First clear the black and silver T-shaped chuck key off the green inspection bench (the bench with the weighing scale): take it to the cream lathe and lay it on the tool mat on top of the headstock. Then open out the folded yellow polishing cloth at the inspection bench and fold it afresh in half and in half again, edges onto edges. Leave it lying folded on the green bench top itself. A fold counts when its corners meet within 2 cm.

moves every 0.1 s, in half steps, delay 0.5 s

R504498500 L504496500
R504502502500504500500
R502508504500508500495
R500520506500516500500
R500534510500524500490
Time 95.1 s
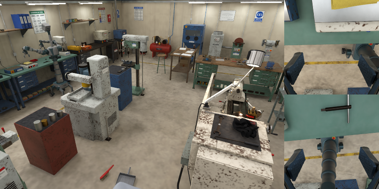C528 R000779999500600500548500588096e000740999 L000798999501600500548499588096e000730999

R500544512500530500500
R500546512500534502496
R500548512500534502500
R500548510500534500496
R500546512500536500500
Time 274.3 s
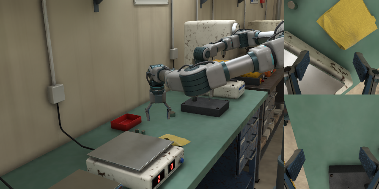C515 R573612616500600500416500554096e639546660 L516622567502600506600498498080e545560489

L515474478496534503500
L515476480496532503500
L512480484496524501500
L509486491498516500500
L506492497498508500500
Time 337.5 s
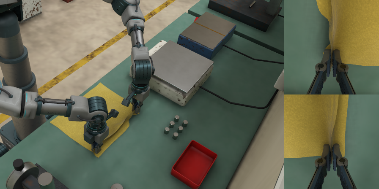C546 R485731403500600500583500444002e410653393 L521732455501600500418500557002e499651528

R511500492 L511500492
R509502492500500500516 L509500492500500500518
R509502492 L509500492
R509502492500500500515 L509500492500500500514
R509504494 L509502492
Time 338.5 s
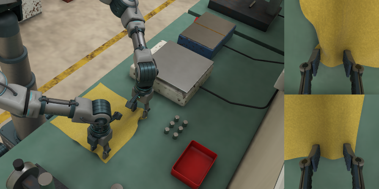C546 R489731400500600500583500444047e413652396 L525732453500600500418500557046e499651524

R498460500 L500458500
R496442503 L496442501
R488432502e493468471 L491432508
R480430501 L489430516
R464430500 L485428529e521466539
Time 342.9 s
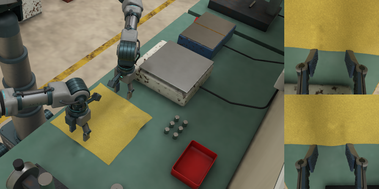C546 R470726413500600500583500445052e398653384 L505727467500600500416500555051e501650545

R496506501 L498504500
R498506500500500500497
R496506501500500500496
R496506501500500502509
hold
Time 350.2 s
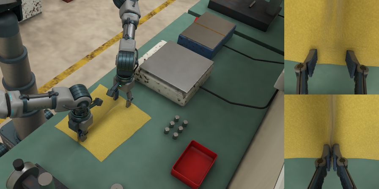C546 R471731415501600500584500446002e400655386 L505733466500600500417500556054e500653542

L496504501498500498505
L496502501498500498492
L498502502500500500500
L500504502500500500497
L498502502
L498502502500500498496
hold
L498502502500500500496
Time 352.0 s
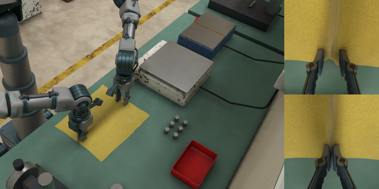C546 R471731415500600500584500446002e400655386 L505732466500600500417500556027e500653543

L498502502
hold
L498502502500500500495
L498502500
hold
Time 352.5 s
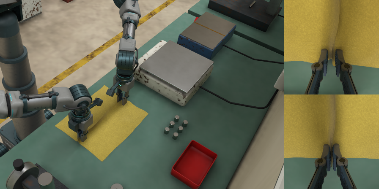C546 R471731415500600500584500446002e400655386 L505732466500600500417500556005e500653543

hold
hold
R496494501 L498494502
R496486501 L498486502
R498470498500502500500 L498470502
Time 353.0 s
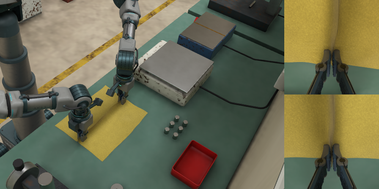C546 R471731415500600500584500446002e400655386 L505732466500600500417500556002e500653543

R498458498 L496458501
R496452501 L496452501
R496454501 L498454502
R498464498 L498466502
R498476498 L498478500500500500500
R498488500 L498486498
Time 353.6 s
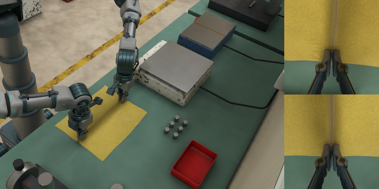C546 R471729414500600500584500445002e399654385 L505730466500600500417500556002e501652544

hold
hold
hold
hold
R496506501500502500500 L498506500
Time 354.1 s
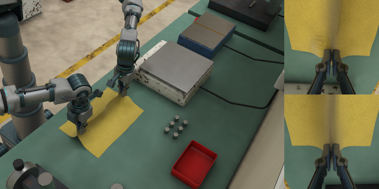C546 R471719414500600500584500445002e399650382 L505720467500600500417500556002e503648545

R496514501 L498516500
R496528501 L498530500e496508490
R498538500 L498538500500498498500
R498538500 L496540501
R498532500 L496536501
R496522501 L498526500
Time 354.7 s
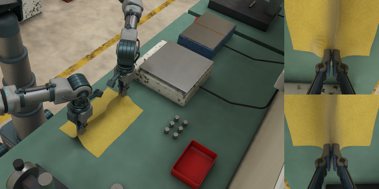C546 R471720414500600500583500444002e399650383 L505721467500600500417500556002e502648545

R496514501 L498514500500500500511
R498502500
hold
hold
L498500502500500500511
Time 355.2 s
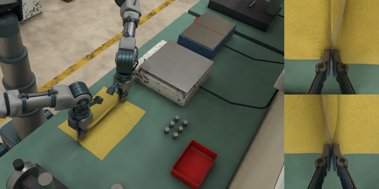C546 R471729414500600500583500444002e399654385 L505731467500600500416500555002e501652543

L496500501
L496502501500500500515
hold
L496502503500500500515
L496502503
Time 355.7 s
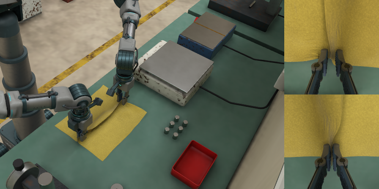C546 R471731414500600500583500444002e399655386 L505732466500600500416500555016e500652543

L498504500500500500512
L498504500
L496502503
L496496503
L498490502
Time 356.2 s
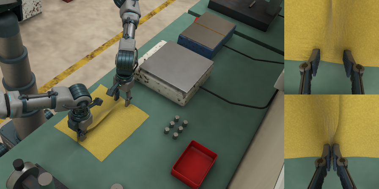C546 R471730414500600500583500444002e399655386 L505732466500600500417500555047e500653543

L501480504
L501470508
L504464513500500500497
L509466517
L508474513
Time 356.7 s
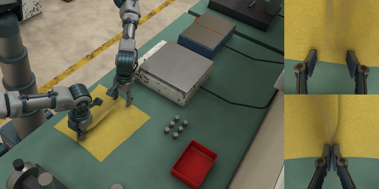C546 R471731414500600500583500444002e399655386 L505732467500600500417500555056e500653543

L506484509
L501490506
hold
hold
hold
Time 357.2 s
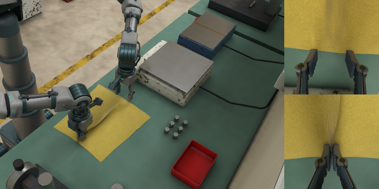C546 R471730414500600500583500444002e399655386 L507725470500600500417500555053e502649547

L495506495
L493516493
L490526491
L490530491
L493526495
L496520499
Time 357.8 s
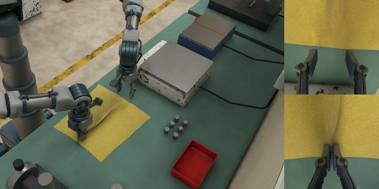C546 R471730414500600500583500444002e399655386 L508724470500600500416500555053e502649548

L498512500
L498506500
hold
hold
L498504500500500498496
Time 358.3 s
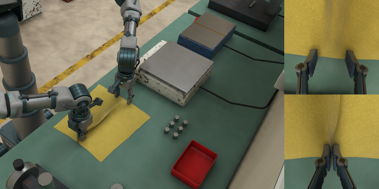C546 R471730414500600500583500444002e399655386 L506732468500600500417500555053e500653545

L498502500500500498492
hold
L500504502500500500497
L498502502
L498502500500500498497
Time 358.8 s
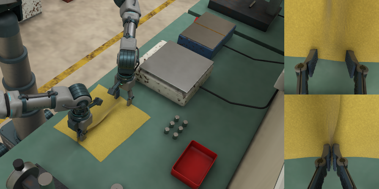C546 R470730414500600500583500444002e399655386 L506733468500600500417500555053e500653544

hold
L498502502500500500496
hold
L500502502500500498496
hold
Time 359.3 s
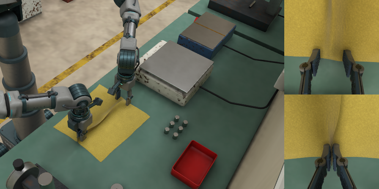C546 R470730414500600500583500444002e399655386 L506732468500600500417500555041e500653544

L498502502500500500494
hold
L498502500500500498495
L498502502
L501502504500500500490
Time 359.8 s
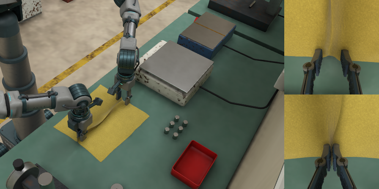C546 R470730414500600500583500444002e399655386 L506732468500600500417500555033e500653545

L498502502
L498502500500498500492
hold
L498502502500500498495
hold
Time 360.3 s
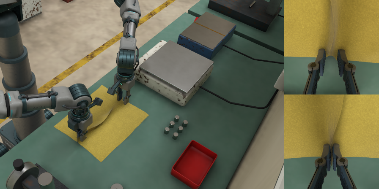C546 R471730414500600500583500444002e399655386 L506732468500600500417500555022e500653545

hold
L498502500
hold
hold
R498490500 L498492500
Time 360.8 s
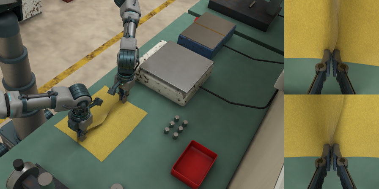C546 R471730414500600500583500444002e399655386 L506732468500600500416501555002e500653545

R498480500 L498480500
R494462501500502500500e504480489 L500458498500504500500e510478498
R490446504500506500500 L501440496500506500500e516466497
R483426507500512500500 L503422491500512500500e515464495
R474416513500518502500 L506412487502520500500
R470412517500524502500 L511410482502524500500
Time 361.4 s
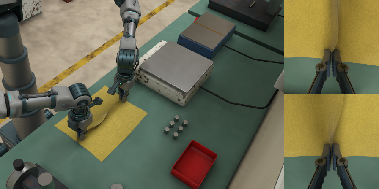C546 R471729414500600500583500444002e399654385 L506731468501600500417501555002e501652545

R467418522500528502500 L510416478502528502500
R466428524500532502500 L512428474500532500500
R464442528500534502500 L511440470500534500500
R465450530500536500500 L509450468500534500500
R465454532500536500500 L509456468500534500500
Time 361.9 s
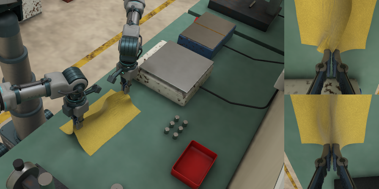C546 R466710417500600500575499434002e396647379 L508711465501600500425501566002e505642544

R467462534500536502500 L507462466500536500500
R469470534500536502500 L506468464500536498500
R473480535500536500500 L502480461500536498500
R476488538502536500500e509506507 L500488462500536498500
R478494538502536502500 L498492462500536498500
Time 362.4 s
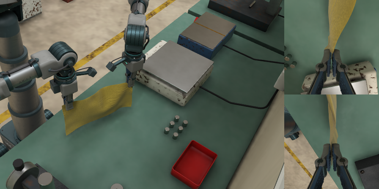C546 R457695425501600499551499414002e394644377 L512696457500600500449500586002e507635537

R480494538500536502500 L498492462500536500500
R482494539500536500500 L493494461500536500500
R485496541500536500500e518504513 L489496461500534498500e491490457
R489496540500536500500e522492510 L485496462500534498500
R490496538500536500500e525494514 L483496460498536500500
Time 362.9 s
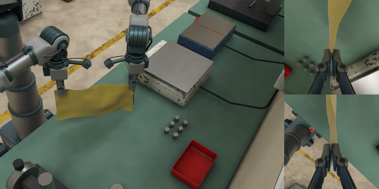C546 R451690433500600500523500403002e395645378 L513692448500600500477500597002e506633529

R492498540502536500500e525496516 L481498461498536500500
R494502539502536500500e527492516 L479500461500536498500
R498502539500536500500e525498518 L478502463500536498500
R502504536500536500500e522510523 L474504464500536500500
R504506536500534500500 L474504466500534500500
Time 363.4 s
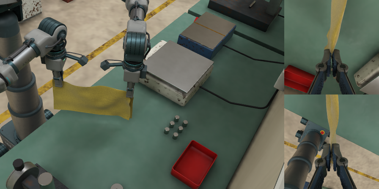C546 R448690444500600499490499401002e400647381 L511691437500600501510499600002e504631518

R503506532500530500500 L474506468500530500500
R502504524500524500500e515506518 L480504477498524500500
R501500516502516498500e509494505 L486502486498516498500
R499498508502508498500 L493498495
R497498505500502500500 L496496499500502500500
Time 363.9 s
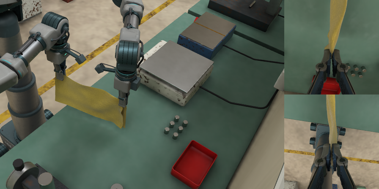C546 R448691454500600500458500409002e407647386 L506692426500600501542499591002e500630507

hold
hold
hold
hold
L499496504
